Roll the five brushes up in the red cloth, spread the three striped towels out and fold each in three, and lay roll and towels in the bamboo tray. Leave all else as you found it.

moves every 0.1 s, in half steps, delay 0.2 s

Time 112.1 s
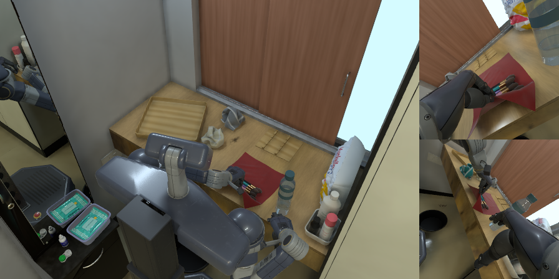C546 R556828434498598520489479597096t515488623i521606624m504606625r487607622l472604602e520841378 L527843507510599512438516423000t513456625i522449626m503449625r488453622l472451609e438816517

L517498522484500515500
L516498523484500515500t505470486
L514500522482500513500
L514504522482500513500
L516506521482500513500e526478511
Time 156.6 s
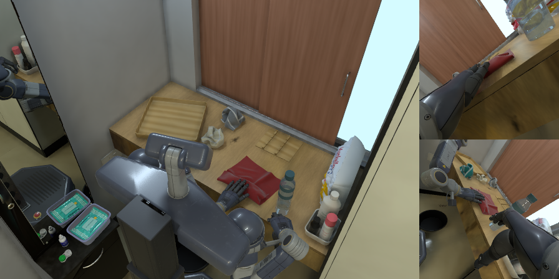C546 R556828434498598520489479597096t515488623i521606624m504606625r487607622l472604602e520841378 L525871501532584543450554433030t557396574i527357597m504347602r483355598l460377585e455810519

Lt498500500
L499498499499500501500
L497498497496500504500t499500500
L496498496494500505500t498499500
L496498496493500507500t500499500
L497498497493500504500t498499500
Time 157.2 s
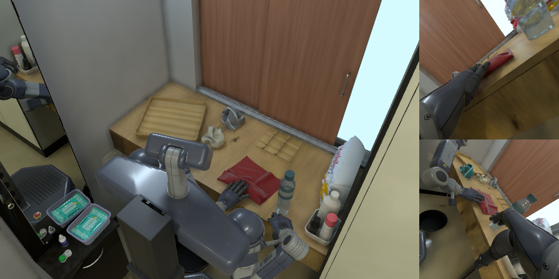C546 R556828434498598520489479597096t515488623i521606624m504606625r487607622l472604602e520841378 L524871500530586541448551431030t557397574i527356597m504347602r483355598l460377585e454809519

Lt501500500
L499498499499500501500t499500500
hold
hold
hold
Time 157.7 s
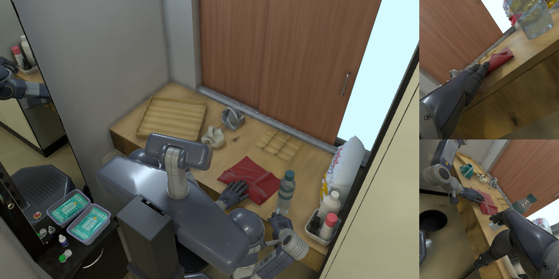C546 R556828434498598520489479597096t515488623i521606624m504606625r487607622l472604602e520841378 L524871500528588538447547429029t555396574i527357597m504347602r483355598l460377585e453809520

L497502500
L497504500
L499504499
hold
hold
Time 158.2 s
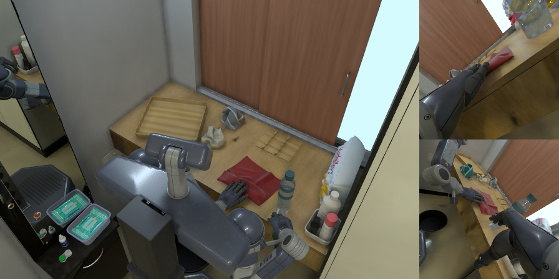C546 R556828434498598520489479597096t515488623i521606624m504606625r487607622l472604602e520841378 L524871500528588538447547429029t555396574i527357597m504347602r483355598l460377585e453809520

hold
hold
L497502500
L497504500
hold
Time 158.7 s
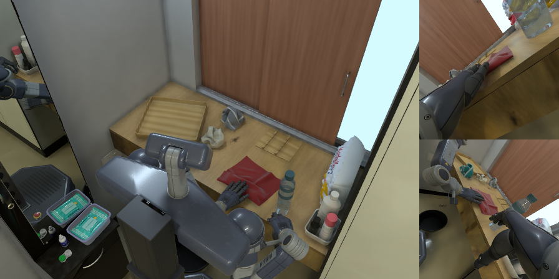C546 R556828434498598520489479597096t515488623i521606624m504606625r487607622l472604602e520841378 L524872500528588538447547429029t555396574i527357597m504347602r483355598l460377585e453809520

hold
hold
hold
L500502500
L500504500
L499504499e507496499
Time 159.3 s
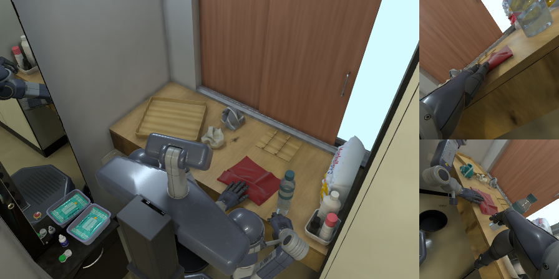C546 R556828434498598520489479597096t515488623i521606624m504606625r487607622l472604602e520841378 L524872500528588538447547429029t555396574i527357597m504347602r483355598l460377585e453809519

Le506496500
hold
L499500499i500501502
Li500502502
Li500502503
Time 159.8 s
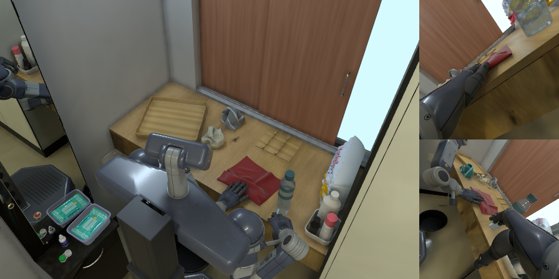C546 R556828434498598520489479597096t515488623i521606624m504606625r487607622l472604602e520841378 L524873500528588538447548430030t555396574i527355595m504347602r483355597l460377585e454809519

hold
Li500503503
Li500501501
Li500502501
Li500503503
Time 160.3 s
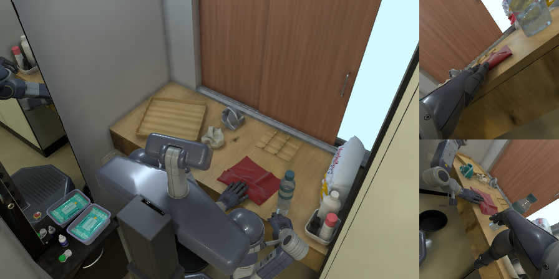C546 R556828434498598520489479597096t515488623i521606624m504606625r487607622l472604602e520841378 L524873500528588538447548430030t555396574i527356596m504347602r483355597l460377585e454809519

hold
hold
hold
Li500503504
hold
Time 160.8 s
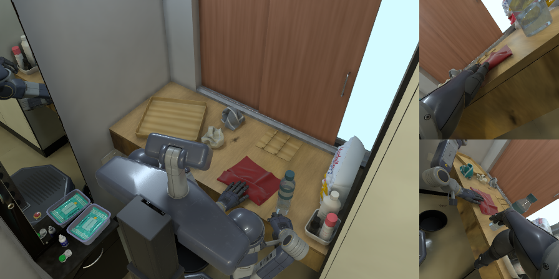C546 R556828434498598520489479597096t515488623i521606624m504606625r487607622l472604602e520841378 L524873500528588538447548430030t555396574i527356596m504347602r483355597l460377585e454809519

Li500504504
hold
Li500504504
hold
hold
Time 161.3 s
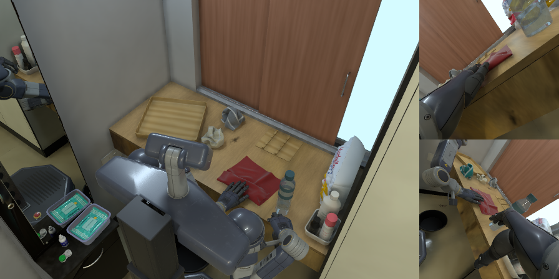C546 R556828434498598520489479597096t515488623i521606624m504606625r487607622l472604602e520841378 L524873500528588538447548430029t555396574i527356596m504347602r483355598l460377585e454809519

hold
hold
hold
Li500504505
hold
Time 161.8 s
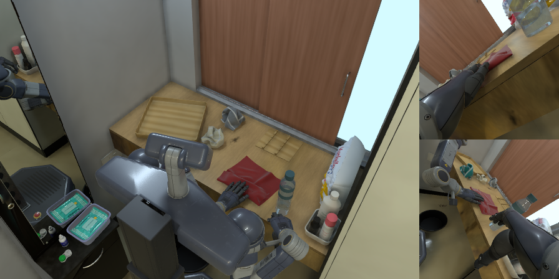C546 R556828434498598520489479597096t515488623i521606624m504606625r487607622l472604602e520841378 L524873500529588538447548430029t555396574i527356596m504347602r483355598l460377585e454809519

hold
hold
hold
hold
hold
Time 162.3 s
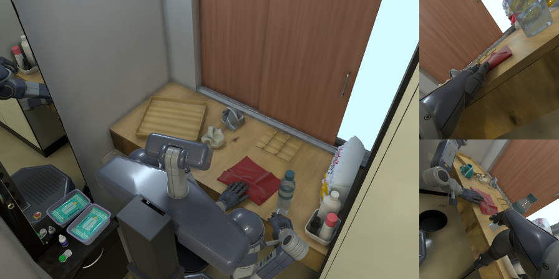C546 R556828434498598520489479597096t515488623i521606624m504606625r487607622l472604602e520841378 L524873500529588538448548430029t555396574i527356597m504347602r483355598l460377585e454809519

hold
hold
Li499504505
hold
hold
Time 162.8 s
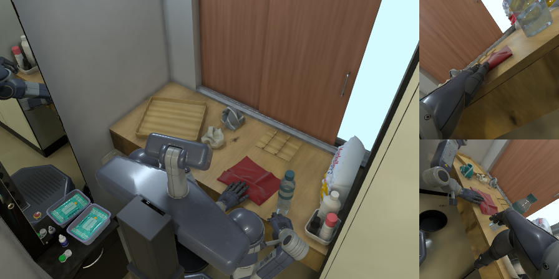C546 R556828434498598520489479597096t515488623i521606624m504606625r487607622l472604602e520841378 L524873500529588538448548430029t555396574i527356597m504347602r483355598l460377585e454809519

Li500504504
hold
Li500504504
Li500504504
hold
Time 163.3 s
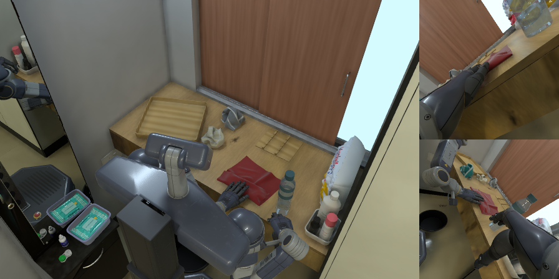C546 R556828434498598520489479597096t515488623i521606624m504606625r487607622l472604602e520841378 L524873500529588538448548430029t555396574i527356597m504347602r483355598l460377585e454809519

hold
hold
hold
hold
hold
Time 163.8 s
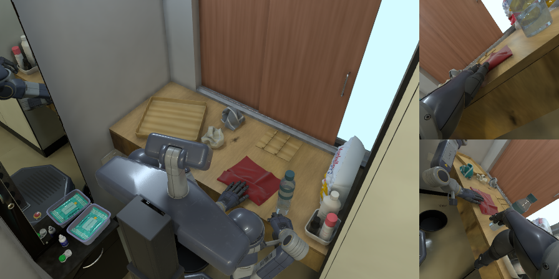C546 R556828434498598520489479597096t515488623i521606624m504606625r487607622l472604602e520841378 L524873500529588538447548430029t555396574i527357597m504347602r483355598l460377585e454809519

hold
L500502503
L504504507
L505504509
L505502509
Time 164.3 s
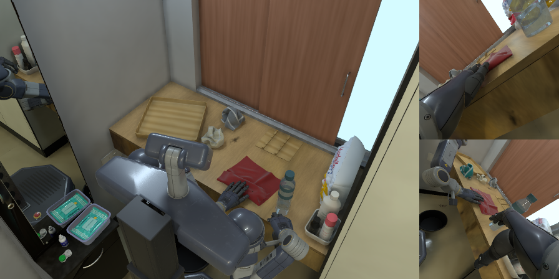C546 R556828434498598520489479597096t515488623i521606624m504606625r487607622l472604602e520841378 L524873500529588538447548430029t555396574i527357597m504347602r483355598l460377585e454809519

L507500510
L507500510
L505502509
L505502509
L507502510t499500501i499502503
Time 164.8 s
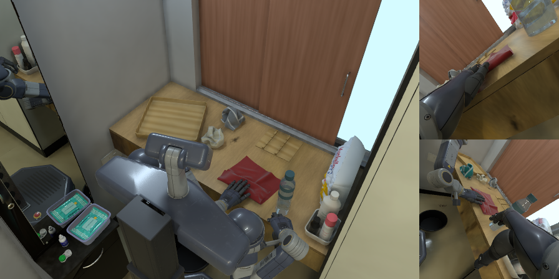C546 R556828434498598520489479597096t515488623i521606624m504606625r487607622l472604602e520841378 L526873503528588538447548430029t555396574i527358598m504347602r483355598l460377585e454808520

L507502510
L505500509m501500500
L505502509t500500501i500502502
L507502510t501501501
L507502510
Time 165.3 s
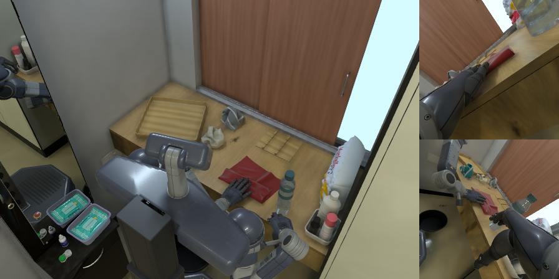C546 R556828434498598520489479597096t515488623i521606624m504606625r487607622l472604602e520841378 L528873505529588538447548430029t554396574i526357598m504346601r483355598l460377585e454807520

L505502509t501501501m500501501
L504502507t499500501e506492503
L503502506t501501501i500501501m500501502
Li501501500
Lt502501501i501500499
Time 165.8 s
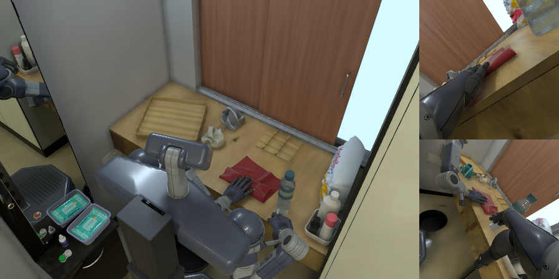C546 R556828434498598520489479597096t515488623i521606624m504606625r487607622l472604602e520841378 L530873507529588538448548429029t555396574i526358598m504346601r483355598l460377585e454806521

Lt501501501
Li500499499m500502502
Lt501501501i500499499
Lt500501501i500499499
Lm500502503
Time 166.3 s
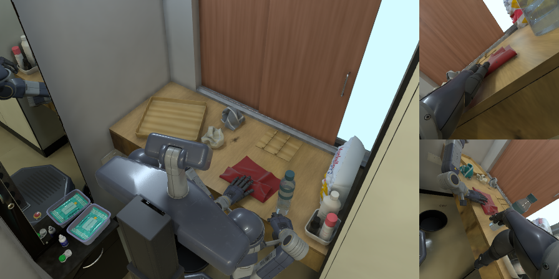C546 R556828434498598520489479597096t515488623i521606624m504606625r487607622l472604602e520841378 L530873508529588538448548429029t556396574i527358597m504346601r483355598l460377585e454806521

hold
hold
Lt500500501
Lt501501501
Lt499500501m501503502
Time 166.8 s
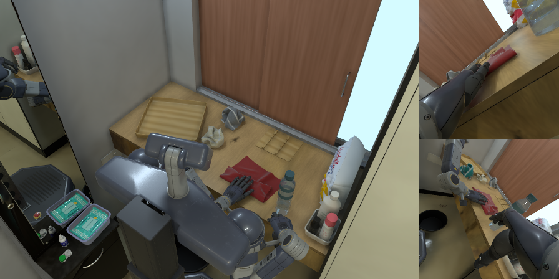C546 R556828434498598520489479597096t515488623i521606624m504606625r487607622l472604602e520841378 L530873508529588538448548429030t556396574i527357597m504346602r483355598l460377585e454806521

Lt500500501
Lm501504503
Lm500502501
Lt501501501
Lt500500501
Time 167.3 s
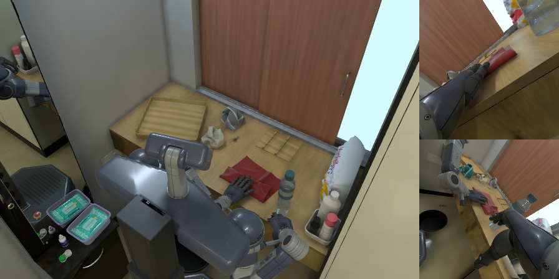C546 R556828434498598520489479597096t515488623i521606624m504606625r487607622l472604602e520841378 L530873508529588538448548430029t556396574i527357597m505347601r483355598l460377585e454806521

Lm500502502
Lt500501501
Lt498500501m500502503
Lt499500501
hold
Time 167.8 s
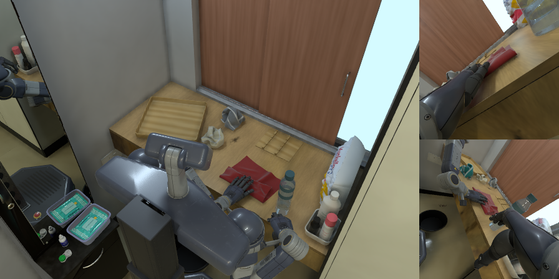C546 R556828434498598520489479597096t515488623i521606624m504606625r487607622l472604602e520841378 L530873508529588538448548429029t556396574i527357597m505347601r483355598l460377585e454806521

Lm500502503
Lt501501501
hold
hold
Lm500502503
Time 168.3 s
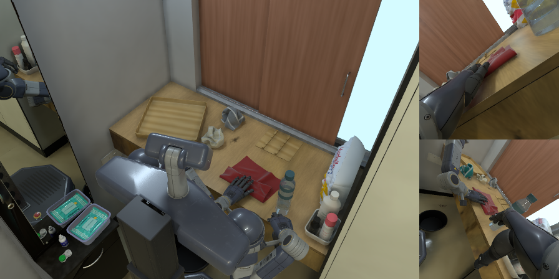C546 R556828434498598520489479597096t515488623i521606624m504606625r487607622l472604602e520841378 L530873508529588538448548430029t556396574i527357597m504346602r483355598l460377585e454806521

hold
hold
Lm500503503
hold
Lt500501500
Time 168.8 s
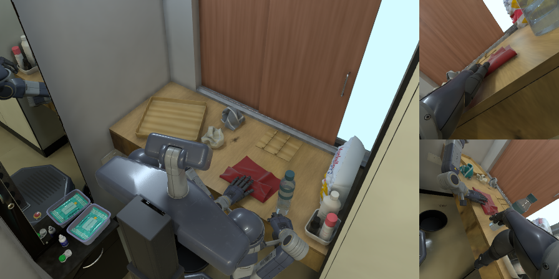C546 R556828434498598520489479597096t515488623i521606624m504606625r487607622l472604602e520841378 L530873508529588538448548430030t556396574i527357597m504346602r483355598l460377585e454806521

hold
hold
Lt500500501
hold
Lt499500501
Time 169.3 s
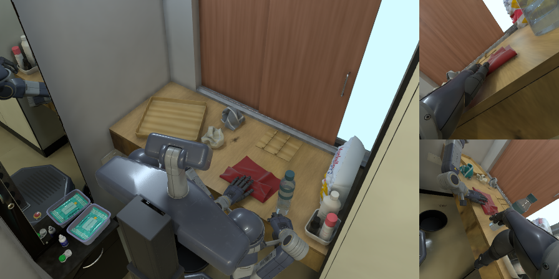C546 R556828434498598520489479597096t515488623i521606624m504606625r487607622l472604602e520841378 L530873508529588538448548430030t555397574i527357597m504346602r483355598l460377585e454806521

Lt500500501
hold
hold
L500502503
L503502506
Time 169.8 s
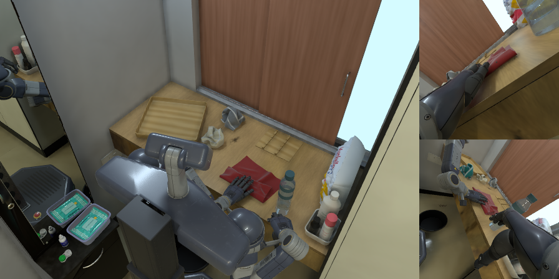C546 R556828434498598520489479597096t515488623i521606624m504606625r487607622l472604602e520841378 L530873508529588538448548430029t556396574i527357597m504347602r483355598l460377585e454806521

L505500509497500503500
L505500509
L505502509497500503500
L505500509497500503500
L504500507497500503500m500502502
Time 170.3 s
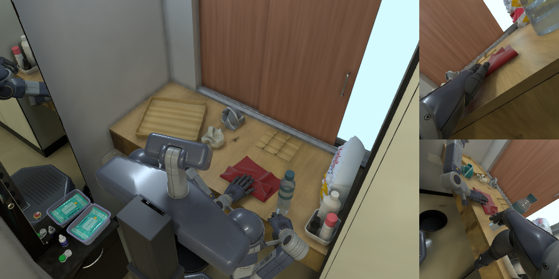C546 R556828434498598520489479597096t515488623i521606624m504606625r487607622l472604602e520841378 L531872509528588537447547429029t556396575i527357596m504347603r483355597l460377585e454805522

L504500507497500503500i499501502r499501501
L505500509497500503500
L505500509497500503500m500501501
L505500509497500503500t500500499i500502503r500501501
L505500509m500499500
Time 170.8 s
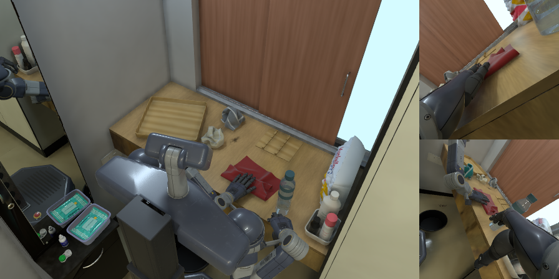C546 R556828434498598520489479597096t515488623i521606624m504606625r487607622l472604602e520841378 L533872512526590536447545428030t556396575i526355595m504348604r482355597l460377585e454804522

L504500507497500503500m500499499r501500500
L504500507t499500500m500499499
L505500509m500500499e504490504
L505502506497500503500t500500501i501500500m500499498
L503502503m501501500
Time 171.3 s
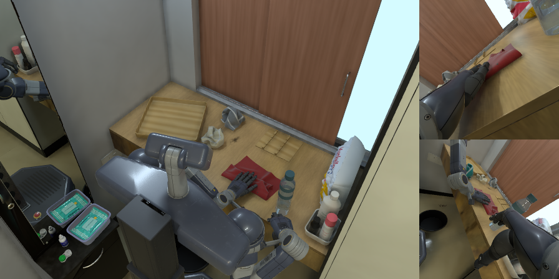C546 R556828434498598520489479597096t515488623i521606624m504606625r487607622l472604602e520841378 L535872514525590535446543427030t555396574i526356597m504346602r483355598l460377585e454802523

Li501501501m501500499
Li500500499m501500498
Li499500500
Lm500501498
hold
